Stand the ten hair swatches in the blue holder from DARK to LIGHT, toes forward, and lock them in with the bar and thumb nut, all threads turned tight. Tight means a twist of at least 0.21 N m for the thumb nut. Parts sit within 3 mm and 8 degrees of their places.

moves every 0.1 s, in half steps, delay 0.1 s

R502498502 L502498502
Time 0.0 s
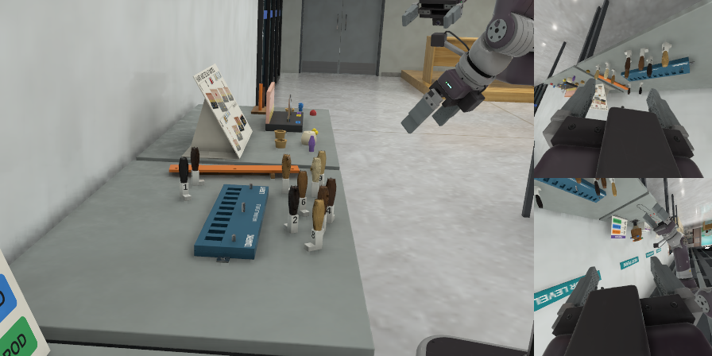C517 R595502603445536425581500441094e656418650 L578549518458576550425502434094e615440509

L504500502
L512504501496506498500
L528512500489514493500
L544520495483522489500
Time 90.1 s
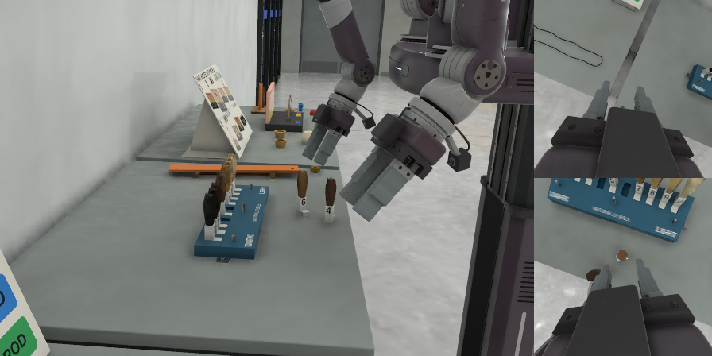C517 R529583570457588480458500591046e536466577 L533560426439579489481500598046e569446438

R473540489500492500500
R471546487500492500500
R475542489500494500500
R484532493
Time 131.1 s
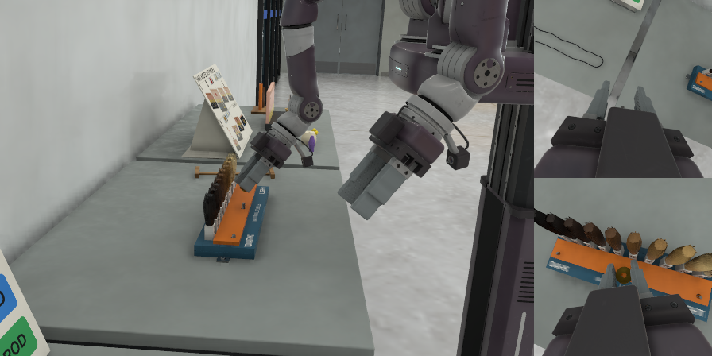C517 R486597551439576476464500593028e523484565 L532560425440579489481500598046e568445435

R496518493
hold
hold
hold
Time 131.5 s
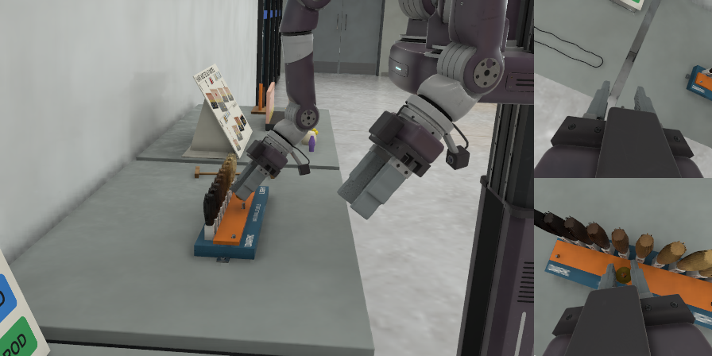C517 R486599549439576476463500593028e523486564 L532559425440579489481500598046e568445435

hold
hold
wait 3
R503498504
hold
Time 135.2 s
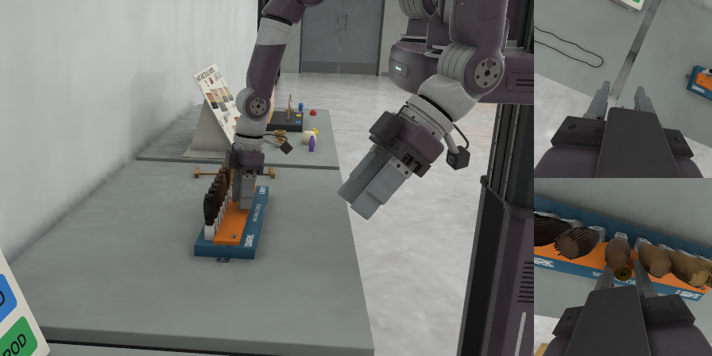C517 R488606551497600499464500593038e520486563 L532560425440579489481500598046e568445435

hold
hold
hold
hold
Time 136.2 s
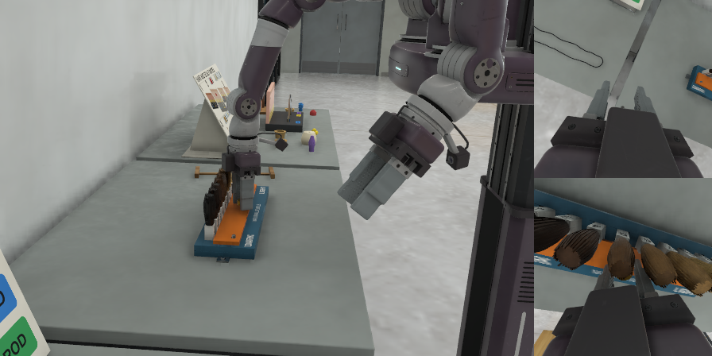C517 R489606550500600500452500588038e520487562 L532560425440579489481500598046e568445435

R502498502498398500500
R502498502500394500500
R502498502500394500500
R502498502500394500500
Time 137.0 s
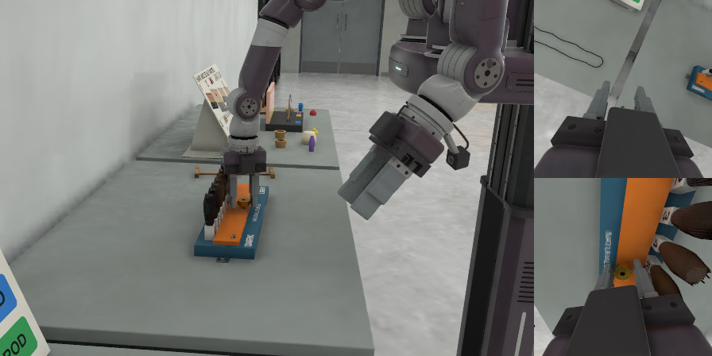C517 R489606550501600500407500464038e520487563 L532560425440579489481500598046e568445435

R500498502500496500500
R502498502500500500477
hold
hold
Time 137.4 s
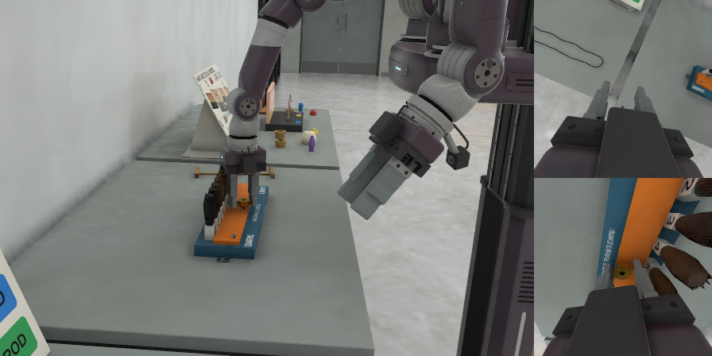C517 R490606550501600500407501464028e520487563 L532560425440579489481500598046e568445435

R498498500500500502500
R498498500500508502500
R498498500500544502500
R498498500500584502500
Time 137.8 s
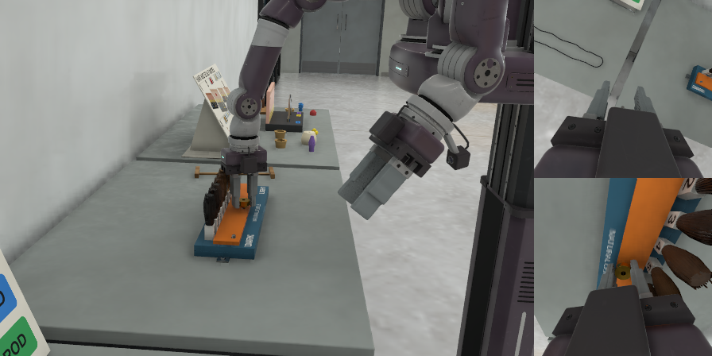C517 R489606550501600500401501484028e520487563 L532560425440579489481500598046e568445435

R498498500500602502500e495498497
R498498500500606502500
R498498500500608502500
R500498500500608502500
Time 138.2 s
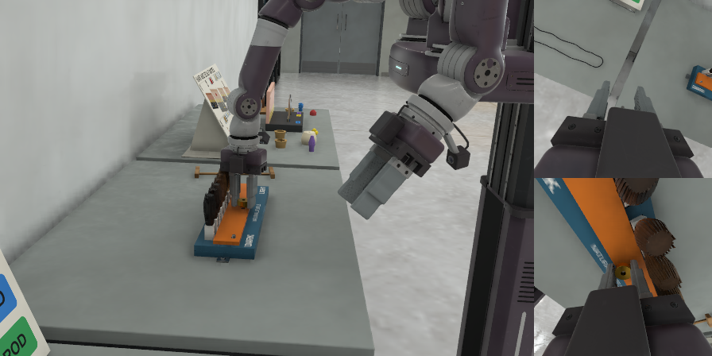C517 R489606550501600500413501550028e520487562 L532560425440579489481500598046e568445434

R500498500500608502500
R500498500500608502500
R500498500500608502500
R500498500500608502500
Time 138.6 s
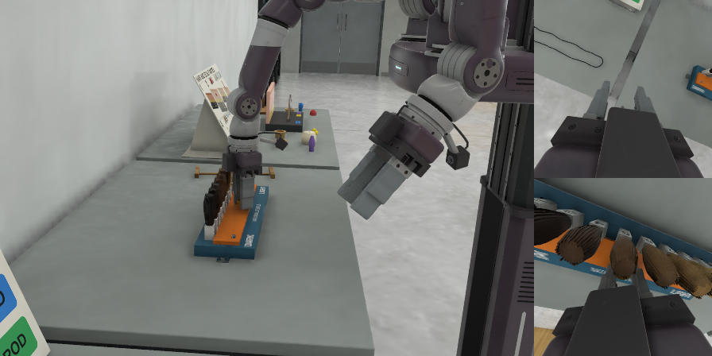C517 R489606551500600500474500597028e520487563 L532560425440579489481500598046e568445434

R500498500500608502500
R500498500500608502500
R500498498500608500500
R500498498500608500500
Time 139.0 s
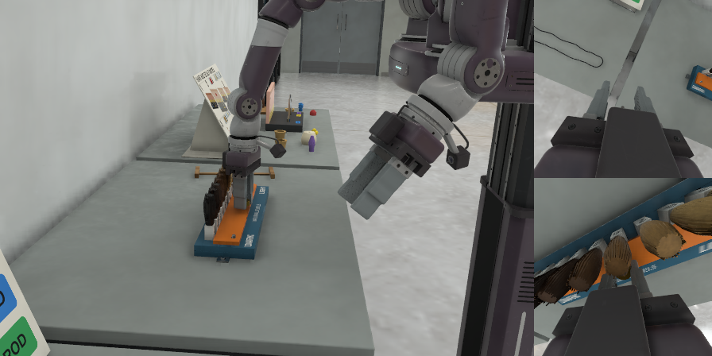C517 R489606551500600500550500586028e520487563 L532559425440579489481500598046e568445434

R500498498500608502500
R500496498502606502500
R500496498500606500500
R500496498500608500500
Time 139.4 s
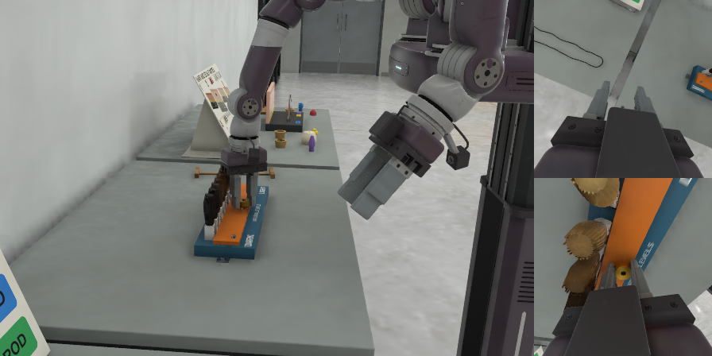C517 R489606551500600500599500516028e520487563 L532560425440579489481500598046e568445434

R499496496500608500500
R499496496500608502500
R497496496500608502500
R497496496498600502500
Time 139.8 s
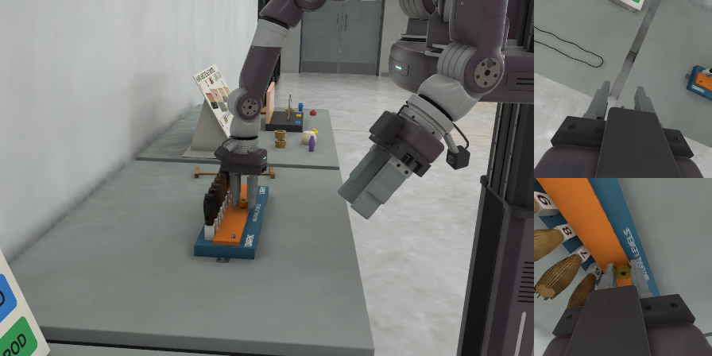C517 R490606551501600501586500449028e520487562 L532559425440579489481500598046e568445434

R497496496498564502500
hold
hold
hold
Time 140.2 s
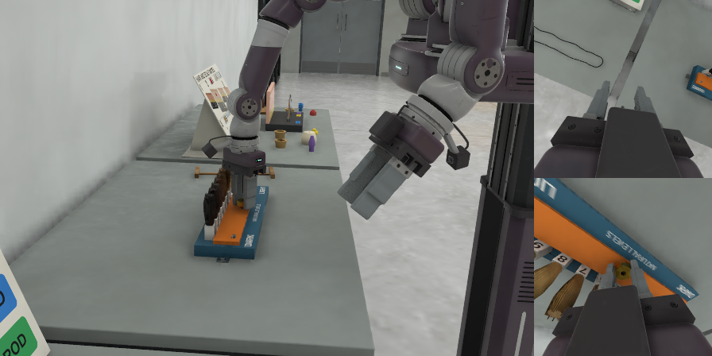C517 R490606551501600501569500428028e520487563 L532560425440579489481500598046e568445434

R498496498498502502510
hold
hold
R502498502500500500500
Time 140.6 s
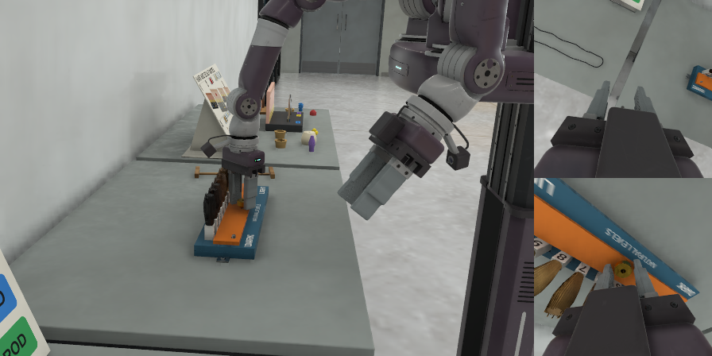C517 R489606550500600500568500427038e520487562 L532560425440579489481500598046e568445434

R502498502500476500500
R502500502500434500500
R502500502500406500500
R502498502500396500500
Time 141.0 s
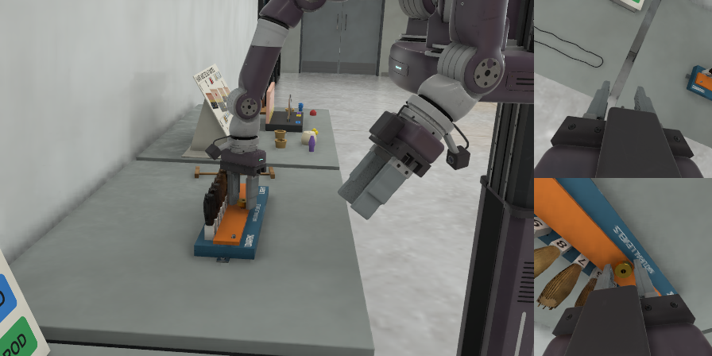C517 R489606550500600501592500460038e520487562 L532560425440579489481500598046e568445434

R500496502498394500500
R502498502498394500500
R502498502500394500500e495500497
R502498502500394500500
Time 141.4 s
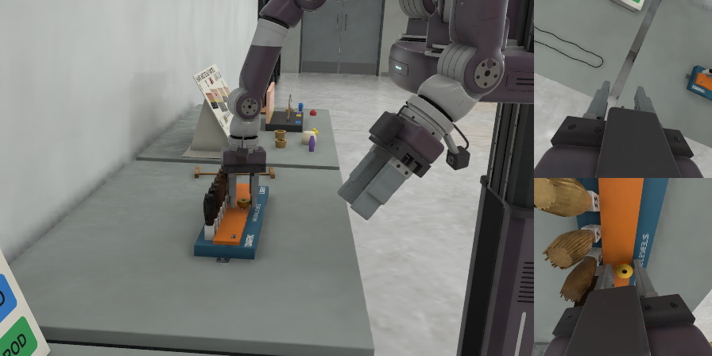C517 R489606550500600500589500546038e520487562 L532559425440579489481500598046e568445434

R502500502500394498500
R502500502500394498500
R502498502500394500500
R500496502498394500500
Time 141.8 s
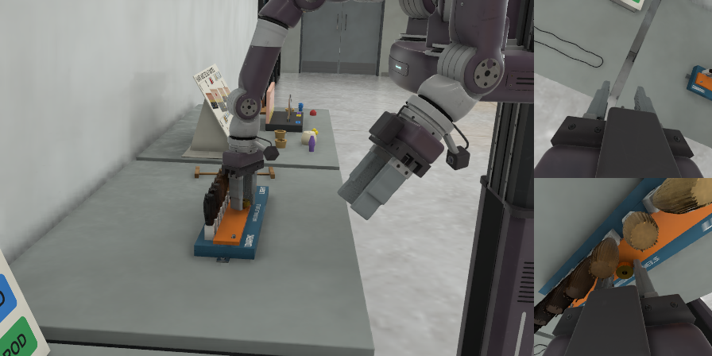C517 R489606550500600500539500592038e520487562 L532560425440579489481500598046e568445434

R502498502498394500500
R502498502500396500500
R502498502500394500500
R502498502500394500500
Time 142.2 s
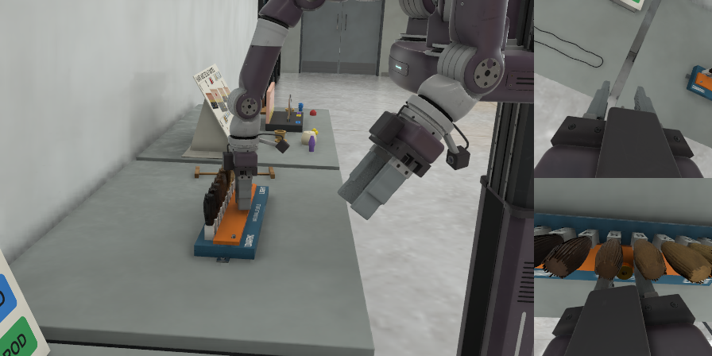C517 R489606550500600500463500593038e520487562 L532560425440579489481500598046e568445434

R502498502500394500500
R500498502500394500500
R500498502500394500500
R502498502500394500500
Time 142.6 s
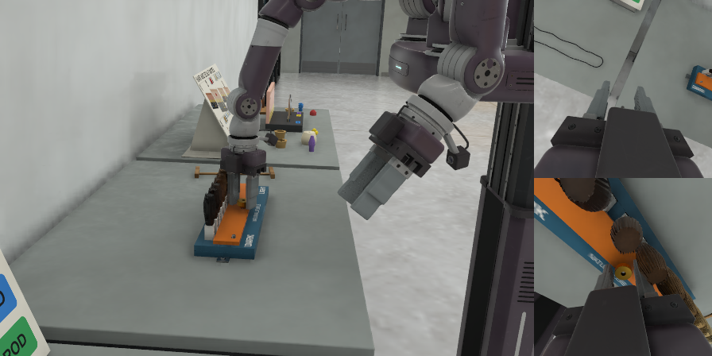C517 R489606550500600500408500539038e520487563 L532560425440579489481500598046e568445434

R502498502500394500500
R502498502498394500500
R502498502498396500500
R502498502500396500500
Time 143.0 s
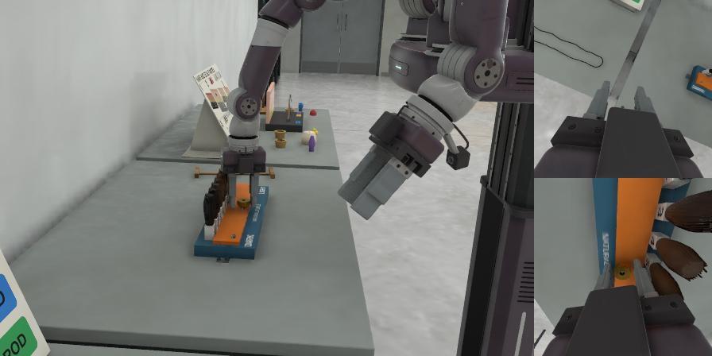C517 R489606550500600500407500463038e520487563 L532560425440579489481500598046e568445434

R502500502500394500500
R502500502500394500500
R500498502500394500500
R500496502498394500500
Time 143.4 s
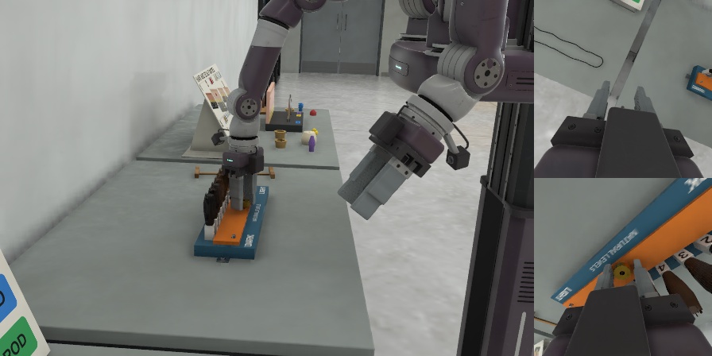C517 R489606550500600501461501408038e520487562 L532560425440579489481500598046e568445434

R500498502498418500500
R502498502500460500500
hold
R502498502
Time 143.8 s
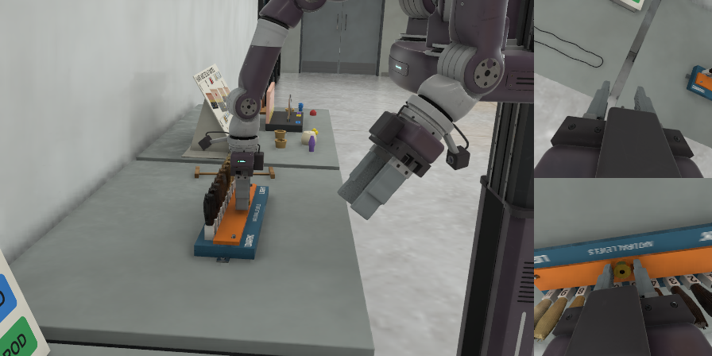C517 R489606550501600501497501400038e520487562 L532560425440579489481500598046e568445434

R500500502498500500477
hold
R502498502
hold
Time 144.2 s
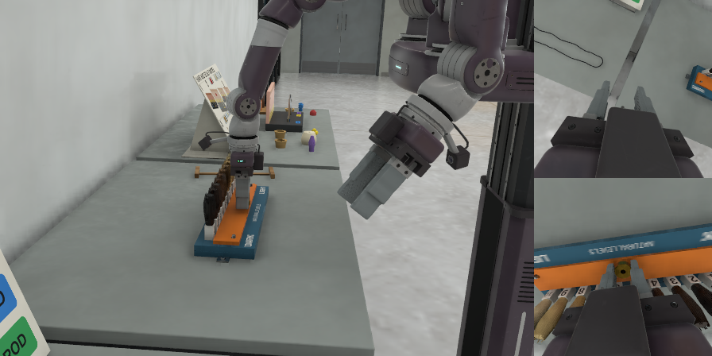C517 R489606551501600500497500400028e520487563 L532559425440579489481500598046e568445434

R502498500500524502500
R502498500500566502500
R502498500500596500500e495500495
R502498498500606500500
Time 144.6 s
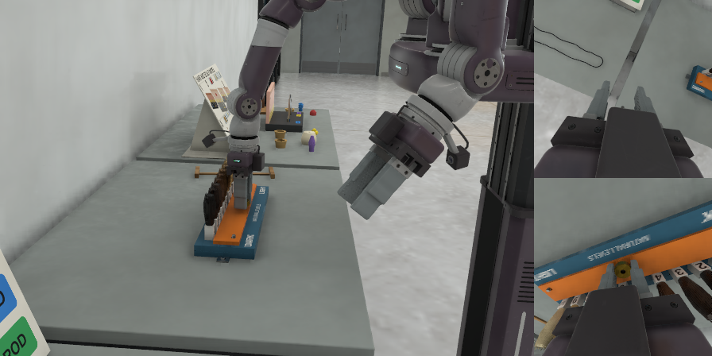C517 R489606551500600500458500409028e520487563 L532559425440579489481500598046e568445434

R502498498500608500500
R502498498500608500500
R501498496500608500500
R501498496500608500500
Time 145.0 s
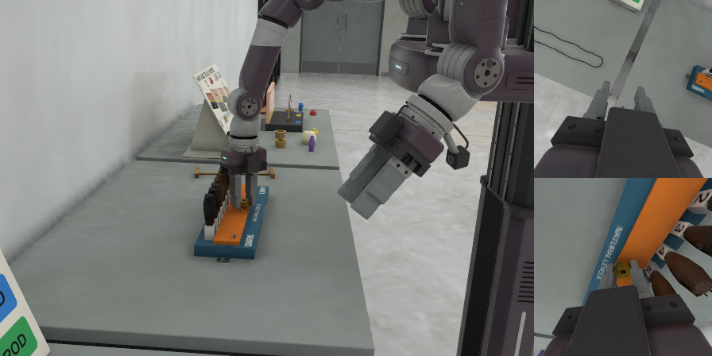C517 R489606551500600500406500466028e520487563 L532559425440579489481500598046e568445434

R499498496500606500500
R499498496500606500500
R499498496500608500500
R497498495498608500500
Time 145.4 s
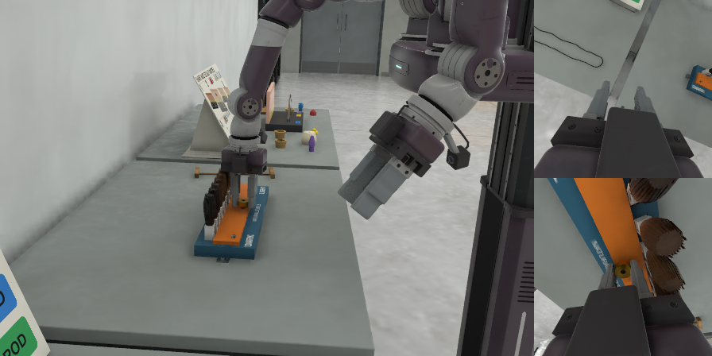C517 R490606551500600501409500542028e520487562 L532560425440579489481500598046e568445434

R497498495498606502500
R497496496498608502500
R495496497498608502500
R495496497498608502500
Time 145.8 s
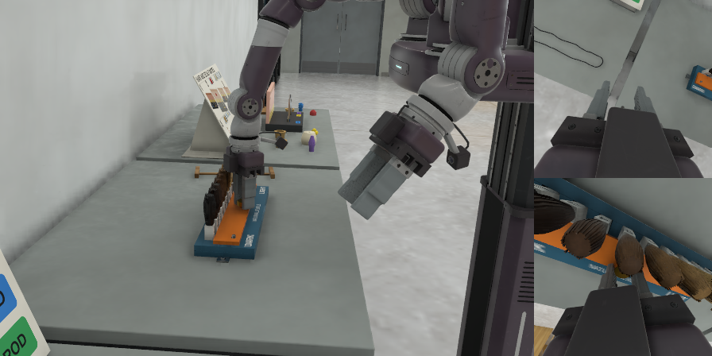C517 R490606551501600500466500594028e520487562 L532560425440579489481500598046e568445434

R495496497500608502500
R495496497500606502500
R496496499500606502500
R496496499500608502500
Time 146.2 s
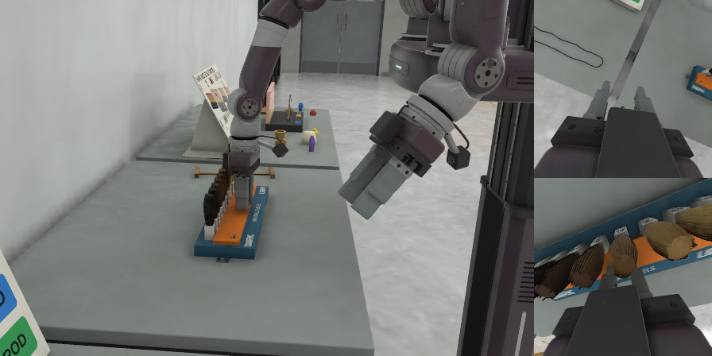C517 R490606550501600500550500586028e520487562 L532560425440579489481500598046e568445434

R496496499500608502500
R496496501500608502500
R496496501502608502500
R496496501502608502500
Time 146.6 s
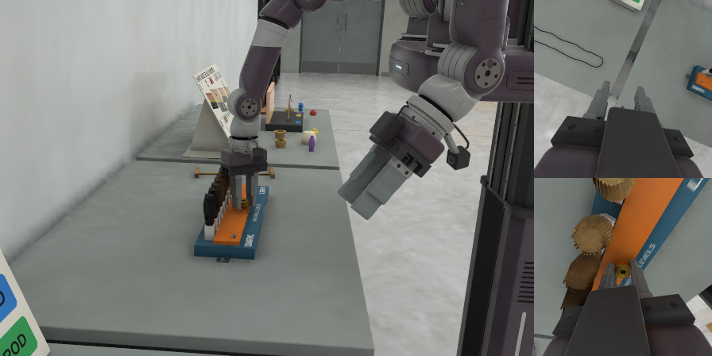C517 R490606550501600500594499534028e520487563 L532560425440579489481500598046e568445434

R498496500500606502500
R498496502500606502500
R498496502500608502500
R498496502502608502500
